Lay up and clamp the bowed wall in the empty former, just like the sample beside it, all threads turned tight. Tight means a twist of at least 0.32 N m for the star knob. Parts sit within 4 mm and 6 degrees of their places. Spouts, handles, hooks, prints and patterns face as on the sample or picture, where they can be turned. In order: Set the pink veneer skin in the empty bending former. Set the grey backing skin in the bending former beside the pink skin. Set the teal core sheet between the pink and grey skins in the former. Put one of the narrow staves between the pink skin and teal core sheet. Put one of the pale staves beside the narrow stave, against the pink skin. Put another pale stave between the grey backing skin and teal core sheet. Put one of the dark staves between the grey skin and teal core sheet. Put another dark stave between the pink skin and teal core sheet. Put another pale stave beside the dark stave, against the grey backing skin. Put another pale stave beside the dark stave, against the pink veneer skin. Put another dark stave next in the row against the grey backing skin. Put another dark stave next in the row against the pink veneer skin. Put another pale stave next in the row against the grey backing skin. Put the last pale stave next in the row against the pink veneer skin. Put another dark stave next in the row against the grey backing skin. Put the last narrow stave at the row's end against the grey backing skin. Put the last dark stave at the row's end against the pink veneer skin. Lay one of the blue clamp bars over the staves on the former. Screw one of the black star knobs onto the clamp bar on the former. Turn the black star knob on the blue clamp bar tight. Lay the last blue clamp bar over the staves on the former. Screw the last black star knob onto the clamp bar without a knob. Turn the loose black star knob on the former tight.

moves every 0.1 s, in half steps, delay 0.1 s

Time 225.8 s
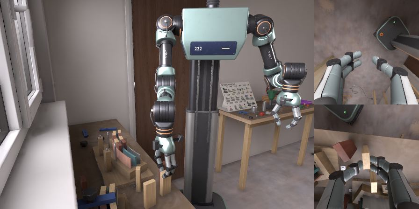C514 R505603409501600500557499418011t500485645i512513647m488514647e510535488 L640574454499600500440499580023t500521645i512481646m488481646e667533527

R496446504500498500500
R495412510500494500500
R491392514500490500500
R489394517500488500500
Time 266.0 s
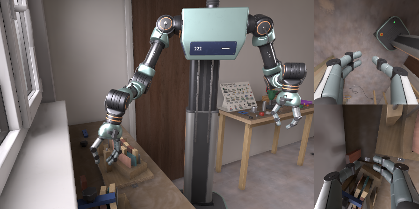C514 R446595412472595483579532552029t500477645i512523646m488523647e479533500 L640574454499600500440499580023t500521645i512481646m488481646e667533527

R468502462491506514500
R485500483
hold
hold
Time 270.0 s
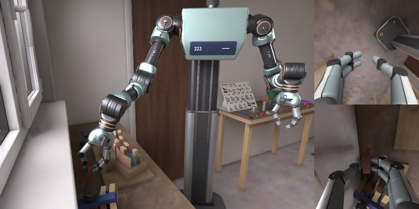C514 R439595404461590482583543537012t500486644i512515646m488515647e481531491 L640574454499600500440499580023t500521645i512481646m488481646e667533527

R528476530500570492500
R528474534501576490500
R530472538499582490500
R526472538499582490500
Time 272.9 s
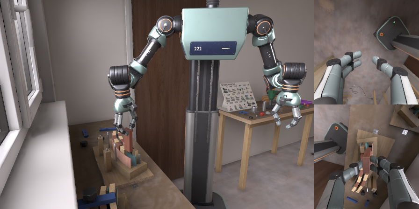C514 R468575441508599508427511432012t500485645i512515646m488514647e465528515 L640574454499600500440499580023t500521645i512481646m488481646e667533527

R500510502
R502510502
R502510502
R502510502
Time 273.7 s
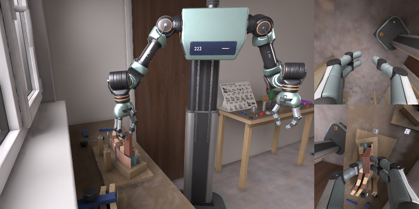C514 R468580441508599508427511433012t500485645i512515646m488514647e466529515 L640574454499600500440499580023t500521645i512481646m488481646e667533527

R502506502
hold
hold
R498512504
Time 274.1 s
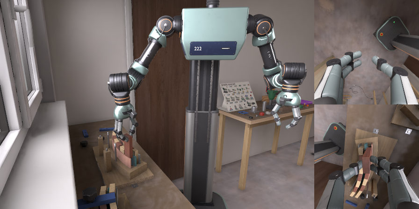C514 R468582441508599508427511433012t500485645i512515646m488514647e467530515 L640574454499600500440499580023t500521645i512481646m488481646e667533527

R496526508500502500500
R493536510
R493536510500502500500
R498530506
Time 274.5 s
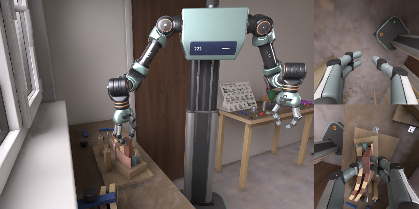C514 R467588442508599508426511433012t500485645i512515646m488514647e468531516 L640574454499600500440499580023t500521645i512481646m488481646e667533527

R500522504
R498520500500500498500
R496526498504500494500
R496524496504500494500
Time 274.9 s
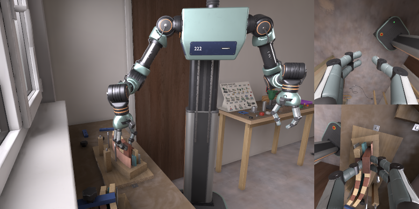C514 R466593442509599508426513434012t500485645i512515646m488514647e470532516 L640574454499600500440499580023t500521645i512481646m488481646e667533527

R498518496504500496500
R498508498502500498500
hold
R500498502
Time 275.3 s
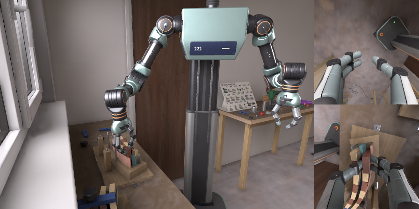C514 R466597441512599511427517434012t500485645i512514646m488514646e471532513 L640574454499600500440499580023t500521645i512481646m488481646e667533527

hold
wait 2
R500498500
hold
hold
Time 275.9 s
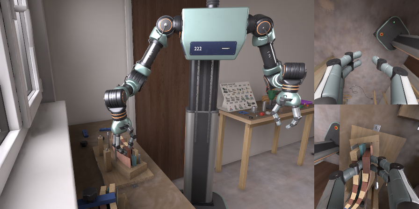C514 R466597441512599511427517434012t500485645i512514646m488514646e471532513 L640574454499600500440499580023t500521645i512481646m488481646e667533527

hold
R500500500
R500504502
R500508502
R500510502
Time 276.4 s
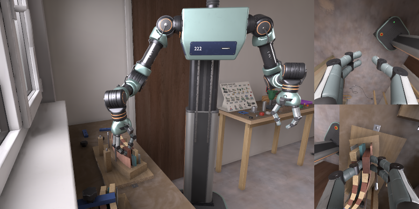C514 R466598441512599511427517434012t500485645i512514646m488514646e472532513 L640574454499600500440499580023t500521645i512481646m488481646e667533527

R500512502
R500512502
R500510502
R500508502
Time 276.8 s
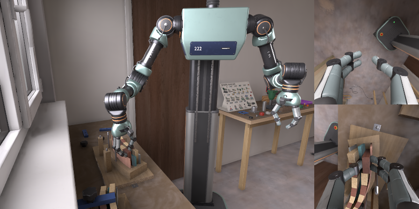C514 R466600441512599511427517434012t500485645i512514646m488514646e473533512 L640574454499600500440499580023t500521645i512481646m488481646e667533527

hold
R500500500
R500498502
hold
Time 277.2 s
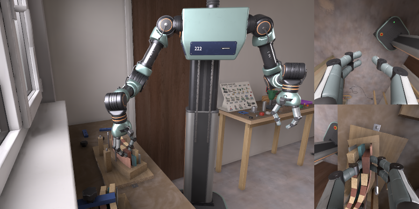C514 R466600441512599511427516434012t500485645i512514646m488513646e473533512 L640574454499600500440499580023t500521645i512481646m488481646e667533527

hold
R500500502
hold
Rt500513495i500489495m500488494
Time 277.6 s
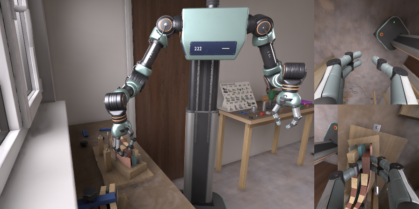C514 R466600441512599511427517434012t500485645i512514646m488513646e473533512 L640574454499600500440499580023t500521645i512481646m488481646e667533527

Rt500506498i500495498m500494498
Rt500499500i500501500m500501500
Rt500498500i500502500m500502500
R498500502t500498500i500502500m500502500
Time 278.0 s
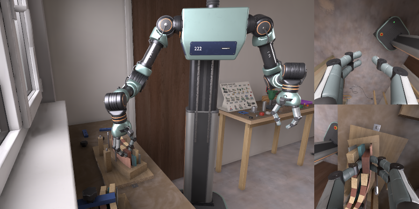C514 R466600441512599511427517434014t500483645i512515646m488514647e473533512 L640574454499600500440499580023t500521645i512481646m488481646e667533527

hold
R500498502i500501500m500501500
hold
hold
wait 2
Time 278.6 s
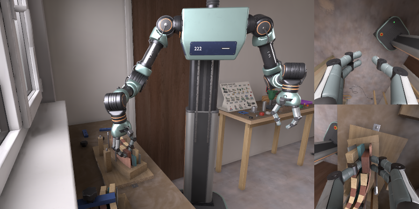C514 R465600441512599511427517434017t500482645i512516646m488516646e473533512 L640574454499600500440499580023t500521645i512481646m488481646e667533527

hold
R502498504t500500499
hold
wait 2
R500484502t500497501i500502500m500502500
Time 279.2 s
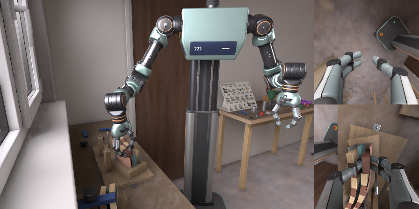C514 R465600441512599511427517434016t500483644i512516646m488516646e473533512 L640574454499600500440499580023t500521645i512481646m488481646e667533527

R500468504500498500500t500487501i500510500m500511500
R500452506498494502500t500485501i500510500
R497444514498486502500t500490500
R488448527494470506500t500498500i500504500
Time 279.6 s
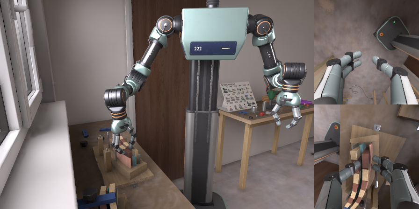C514 R465595442512599511428516433033t500473645i512523646m488523646e470532514 L640574454499600500440499580023t500521645i512481646m488481646e667533527

R481458543490454507500
R475472557487438509500t500502500
R470484564483430509500
R470492564484430507500
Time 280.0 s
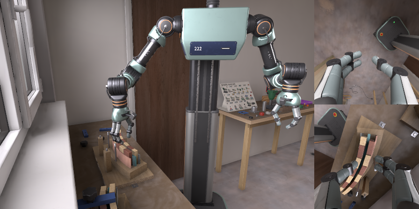C514 R462586449504600507450508414039t500471645i512527646m488527646e461526525 L640574454499600500440499580023t500521645i512481646m488481646e667533527

R475494559484436503500
R484496541488452501500
R490498525494470500500
R497498512498486500500
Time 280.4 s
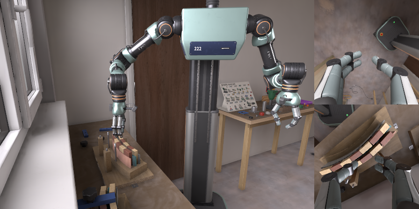C514 R456585460499600496492496400039t500471645i512527646m488527646e445507538 L640574454500600500440499580023t500521645i512481646m488481646e667533527

hold
hold
hold
B499499499
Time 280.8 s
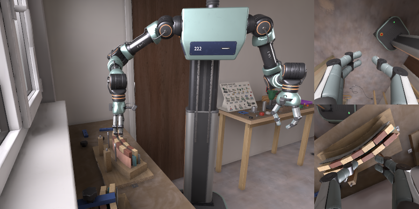C514 R456585461500600495498495400039t500471645i512527646m488527646e443503539 L640574454499600500440499580023t500521645i512481646m488481646e667533527

B494494490
B484485474
B472475456
R491500512498500498500 B463467442
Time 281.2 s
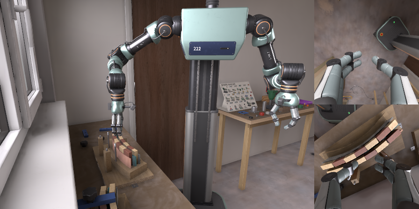C514 R452585466499600496495496400039t500471645i512527646m488527646e441503545 L637575454499600501442499581023t500521645i512481646m488481646e665533527

B457463434
B457463433
B460466437
B468472449
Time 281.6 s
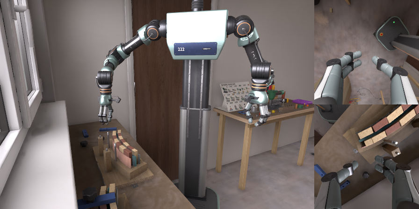C514 R428586509499600495477495403039t500471645i512527646m488527646e432501587 L607573464500600500457500590023t500521645i512481646m488481646e649533529

B477480463
B490492483
hold
hold
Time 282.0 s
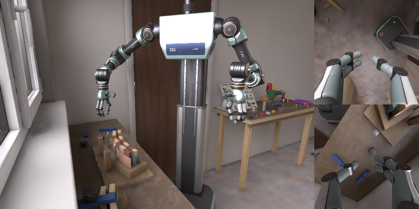C514 R418585536499600494467494406039t500471645i512527646m488527646e431502612 L591573471500600500468500595023t500521645i512481646m488481646e640533530

hold
hold
hold
hold
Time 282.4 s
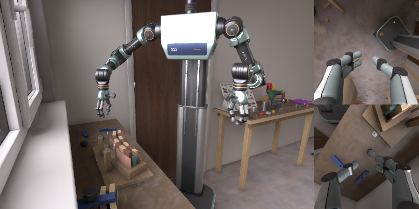C514 R419585533498600496467495406039t500471645i512527646m488527646e431502611 L593574468499600501468499595023t500521645i512481646m488481646e640533530

hold
hold
hold
hold
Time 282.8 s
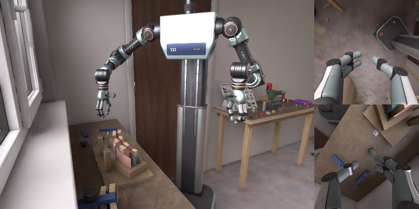C514 R419585534499600495467495406039t500471645i512527646m488527646e431502612 L592574470500600500468500595023t500521645i512481646m488481646e640533530

R499506512500496500500
R496516526500492500500
R495534548500484500500
R492548564500478500500
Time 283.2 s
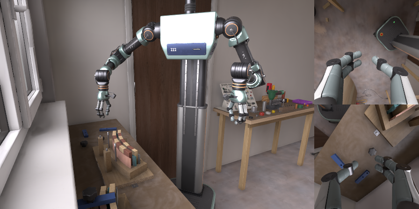C514 R418587536499600495469495405039t500471645i512527646m488527646e430501613 L592574469500600501467499595023t500521645i512481646m488481646e640533530

R489562582500472500500
R487572593500468500500
R486576599500464500500
R486574597500466500500
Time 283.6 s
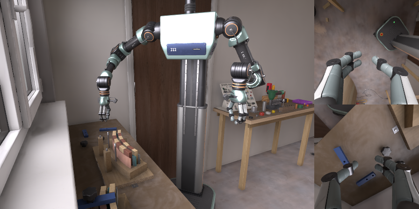C514 R416599552500600495488495401039t500471645i512527646m488527646e431495618 L592574470500600501467499595023t500521645i512481646m488481646e640533530

R487568589500470500500
R489558578500474500500
R495540554500480500500
R496526534500486502500
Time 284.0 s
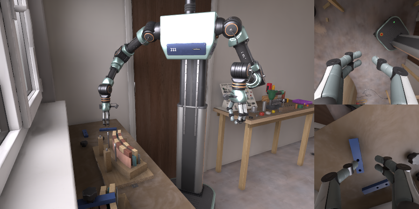C514 R413614570501600495509495401039t500471645i512527646m488527646e437499623 L592574470500600500467499595023t500521645i512481646m488481646e640533530

R499512514
R500502504
hold
hold
hold
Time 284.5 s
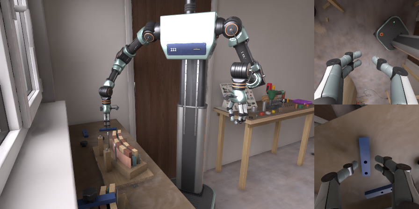C514 R412617574501600495515495401039t500471645i512527646m488527646e439501624 L592574470500600500468499595023t500521645i512481646m488481646e640533530

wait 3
R500512500
R500526500t500503500i500497500m500497500
R502534502
R502530502
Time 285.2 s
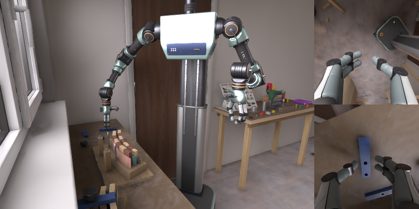C514 R412620574501600495515495401038t500472645i512527646m488527646e442504623 L592574470500600500468499595023t500521645i512481646m488481646e640533530

R502518500t500505499i500497499m500496499
Rt500511497i500492498m500492498
Rt500503500i500497500m500497500
Rt500502501i500497501m500497501
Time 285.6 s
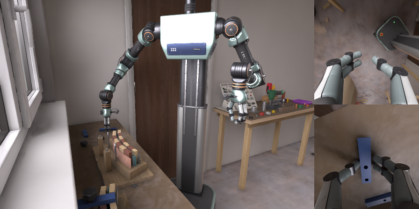C514 R412624574501600495515495401027t500478644i512522646m488522646e445509622 L592574470500600500468499595023t500521645i512481646m488481646e640533530

Rt500499501i500501501m500500501
Rt500507498i500496499m500495499
Rt500513495i500491497m500490497
Rt500515494i500489496m500489496
Rt500515494i500488496m500487495
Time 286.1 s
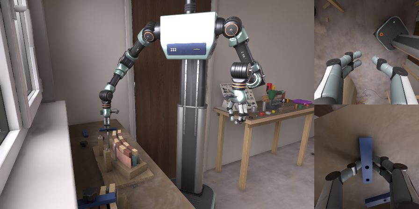C514 R412624574501600495515495401021t500481644i512520646m488519646e445509622 L592574470500600500467499595023t500521645i512481646m488481646e640533530

Rt500514495m500487496
Rm500488496
hold
hold
R502486498
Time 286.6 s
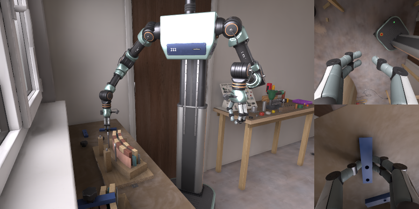C514 R412624574501600495515495401020t500481644i512519646m488519646e445509622 L592574470500600500468499595023t500521645i512481646m488481646e640533530

R505472490
R510462473500498500500
R515456449
R523454421500496498500
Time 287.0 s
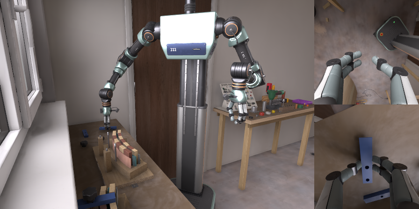C514 R413620572501600495516495401020t500481644i512519646m488519646e442506623 L592574470500600500468499595023t500521645i512481646m488481646e640533530

R530452398500496500500
R535450382500496500500
R535450382500496500500
R535450378500494500500
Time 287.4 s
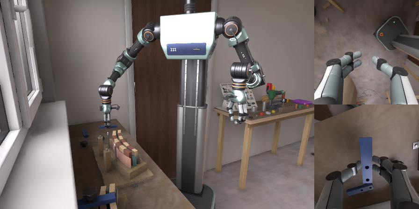C514 R418611553501600495519495402020t500481644i512519646m488519646e442510618 L592574470500600500468499595023t500521645i512481646m488481646e640533530

R535450378500494500500
R535448378500494500500
R535450380500494500500
R535450378
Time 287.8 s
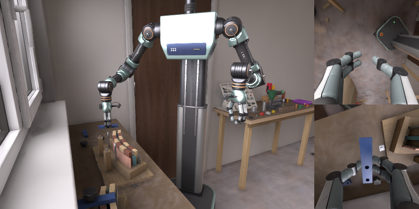C514 R425601528501600495522495403020t500481644i512519646m488519646e449526604 L592574470500600500468499595023t500521645i512481646m488481646e640533530

R535450380500496500500
R535452382500494500500
R537456380498494500500
R534466390498496500500
